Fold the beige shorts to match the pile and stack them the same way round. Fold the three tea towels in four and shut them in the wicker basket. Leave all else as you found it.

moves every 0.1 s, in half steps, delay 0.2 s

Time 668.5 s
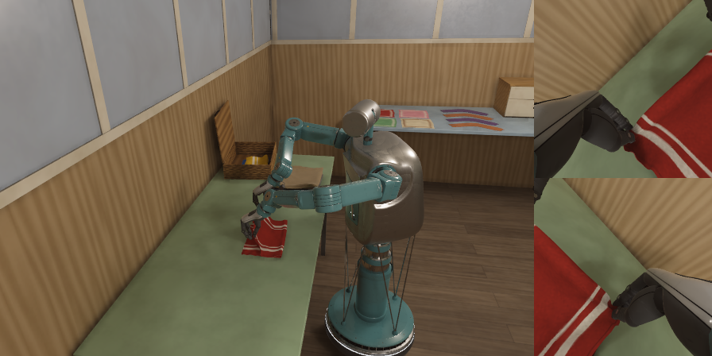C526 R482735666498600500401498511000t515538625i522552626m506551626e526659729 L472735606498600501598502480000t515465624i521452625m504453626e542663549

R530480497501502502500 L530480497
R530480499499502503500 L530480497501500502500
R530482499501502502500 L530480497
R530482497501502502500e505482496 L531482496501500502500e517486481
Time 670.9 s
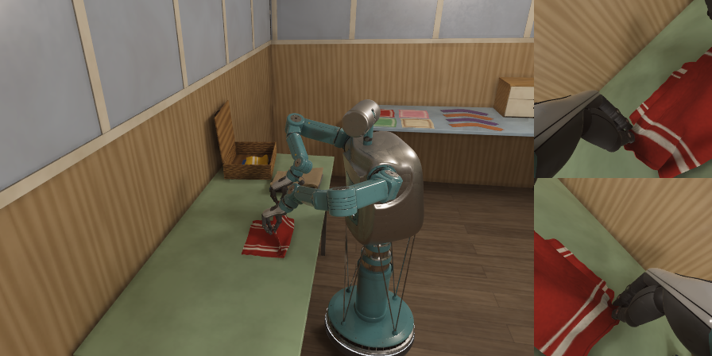C526 R502729665495600501401495514000t515538625i522552626m506551626e527654729 L492729604495600501598505481000t515465624i521452625m504453626e552660538

R474522506e498508501 L471522505
R474522506499500498500e499506503 L471522505499500498500
R471522505 L473522504
R471524505499500498500 L474524506499500498500
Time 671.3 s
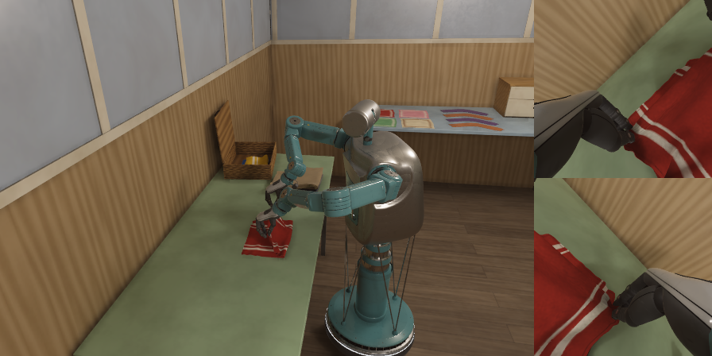C526 R496734666497600501401497514000t515538625i522552626m506551626e526657730 L486734606497600501598503481000t515465624i521452625m504453626e548662541

R473524504 L473522504e484508521
R474522506 L474524506e483508524
R474524506499500498500 L473524504500500500500
R474526506 L473524504
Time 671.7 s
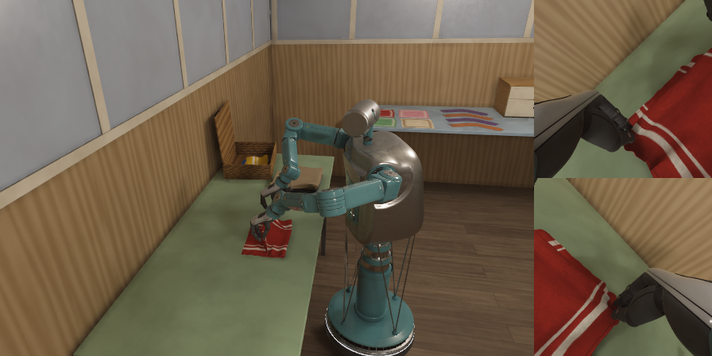C526 R490739667498600501401498514000t515538625i522552626m506551626e525660730 L480739607499600500598501481000t515465624i521452625m504453626e544664546

R475526503 L476526505499500498500
R475524503500500500500 L476526505
R476524505 L476524505
R476526505 L475524503
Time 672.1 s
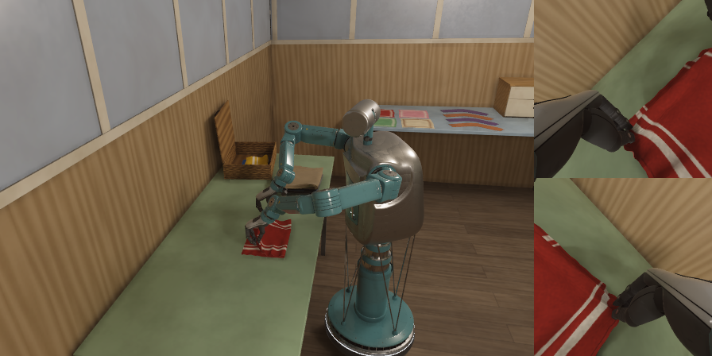C526 R484744668500600500401499514000t515538625i522552626m506551626e525664729 L475744607500600500598500481000t515465624i521452625m504453626e541667550

R478524504499500498500 L478522504500500500500
R481518502 L482518504
R490510503 L490510503
L496506500
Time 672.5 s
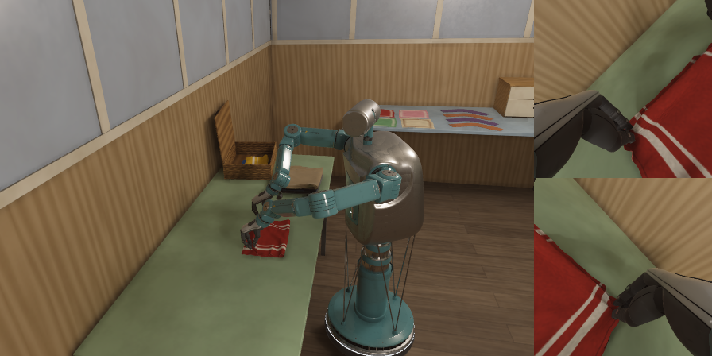C526 R479750669500600500401500514000t515538625i522552626m506551626e524668728 L469750608500600500598500481000t515465624i521452625m504453626e538671554

hold
R500500500
hold
R500498500500500504500 L502498499501500502500
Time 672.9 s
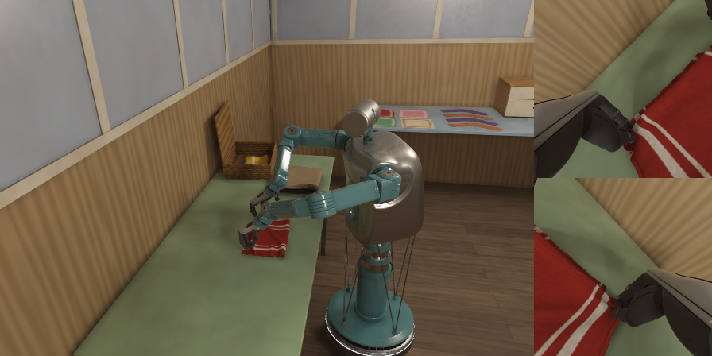C526 R478751670501600500401500514000t515538625i522552626m506551626e524669728 L468751609500600500598500481000t515465624i521452625m504453626e538672556

R502496499502500508500e499496498 L502496499502500508500
R503494501502500514500e499494494 L504494498502500514500
R504492500503500521500 L505492497503500521500
R506490499503500525500 L505490497505500524500
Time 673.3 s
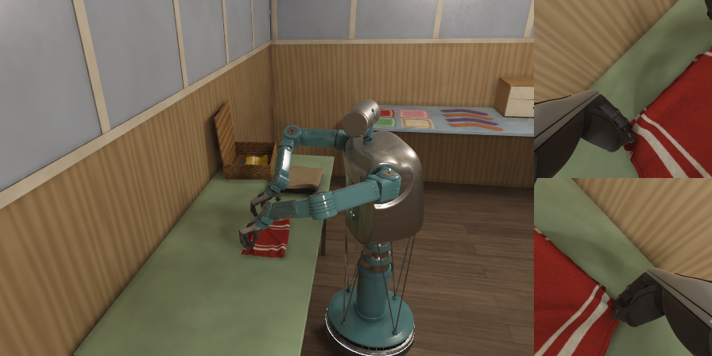C526 R478751670496600501401496514000t515538625i522552626m506551626e524669728 L468751609496600501598504481000t515465624i521452625m504453626e538672555

R506492499504500527500 L507492497506498526500
R504492500504500527500 L505490497506498526500
R506492499504500527500 L505490497506498526500e517526476
R506494499504500527500e495508485 L504492498506500526500
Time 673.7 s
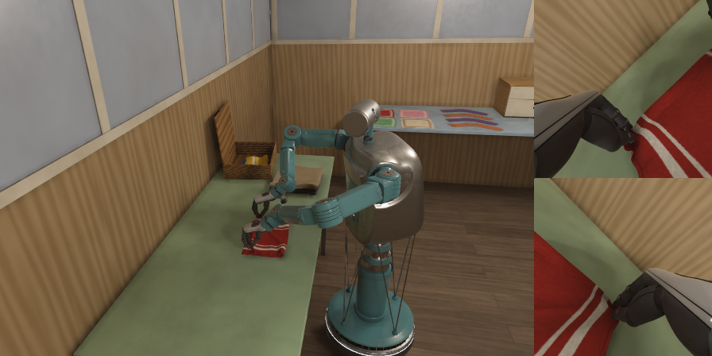C526 R478748670478597503404478514000t515538625i522552626m506551626e524669727 L469749608478598504596522482000t515464624i521451625m504453626e542677549

R504498500506500526500 L504496498504500527500
R502498499506500526500e499532494 L504498498504500527500
R504500500503500525500 L504498498504500527500i497525486
R504500503503500525500 L502500499506500526500
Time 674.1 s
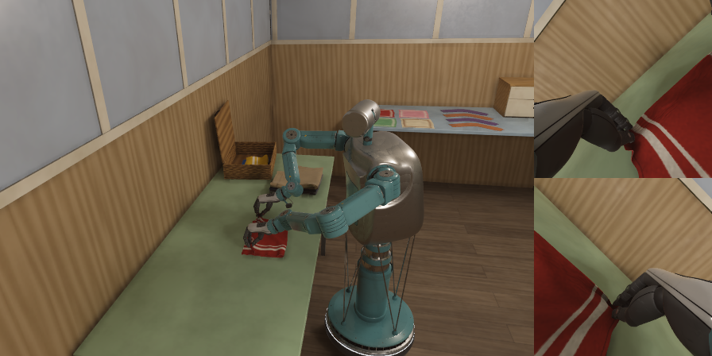C526 R479747670459591506410459513000t515538625i522552626m506551626e523671724 L469747608460591507590541484000t515464624i521451625m504453626e546683544

R504502498504500527500e500532487 L502502499506500526500
R502500499504500527500e503544492 L504502498504500527500
R503502501504500527500e505548497 L504500498504500527500
R503500501504500522500e506544499 L502500499504500522500
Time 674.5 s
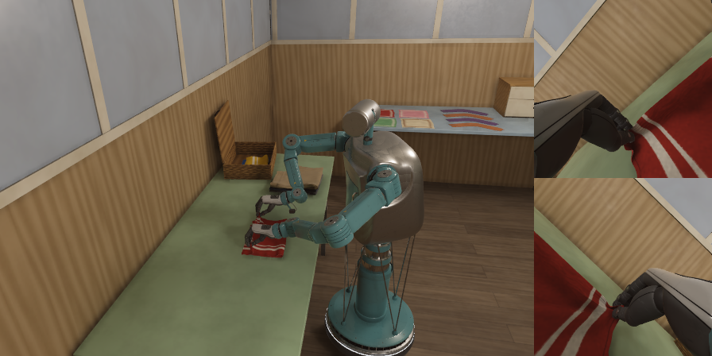C526 R479747670442581508419442512000t515539624i522552626m506548625e523679722 L469746608443582510581558486000t515464624i521451625m504453626e550691542

R502500499502500519500 L500500500502500519500
R501500502502500513500 L500502500502500513500
L500500500
R500500500
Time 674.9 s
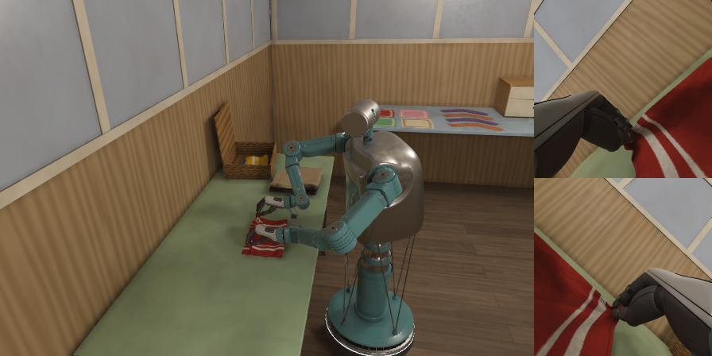C526 R479746670431571510429430510000t515539624i522552626m506548624e524687722 L469746608431572512571570487000t515464624i521451625m504453626e553698541

hold
hold
hold
R503504501e505514506 L502502499501502502500
R503506501501500502500e509522509 L504506500
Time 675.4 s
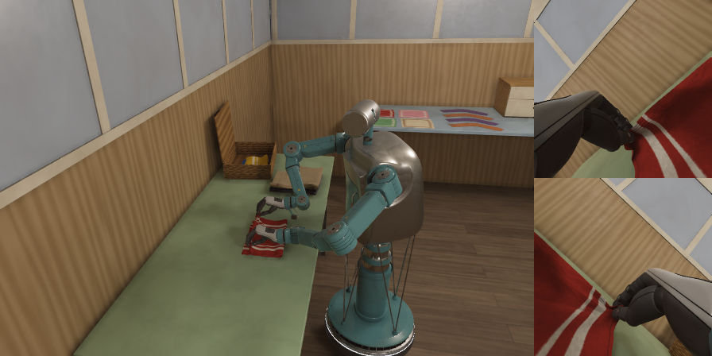C526 R479746670430571510430429510000t515539624i522552626m506548624e524688721 L469746608431571512570570488000t515464624i521451625m504453626e553699541

R504508500502500504500e507524505 L506510499500500504500
R506510499500500504500e507524501 L506510499
R508512498500500504500e507524501 L508514498502500504500
R508512498500500504500e507524501 L506512499503500505500
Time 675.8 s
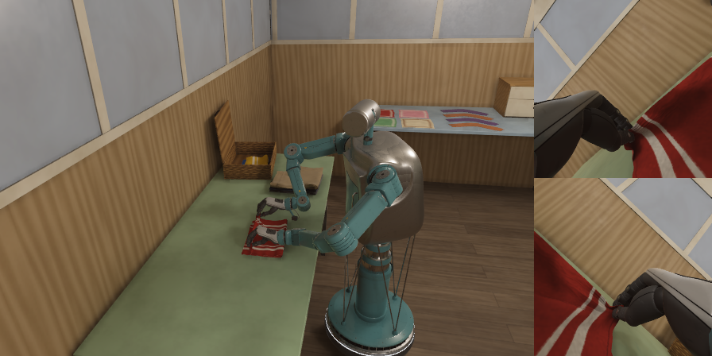C526 R480748670429569510431428510000t515539624i522552626m506548624e526691723 L470747608429569513568572487000t515464624i521451625m504453626e554700542

R506510499502500504500e507522501 L506510499
R504508500e506518504 L504506498499500503500
hold
hold
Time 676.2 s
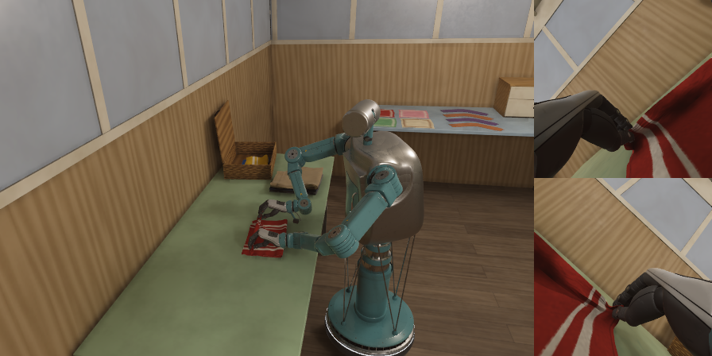C526 R481750669427567511433426509000t515539624i522552626m505548624e527696723 L471749608427567514566574488000t515463624i521451625m504453626e555702542

L500500500
hold
Ri496473486 Lt505463481i497525486
Rt504527487i497482491m499497496 Lt503473488i498516492m501506495
R498498501t501505497i499503499m499510500e506508508 L498498501t501493497i500497499m500491499
R496496502t500489500i499515500m499517501e508512512 L496496502t500509500i500484501m500485500
R496496502t500485500i499518500m500516501e507510510 L496494502t500512501i499481501m499481501
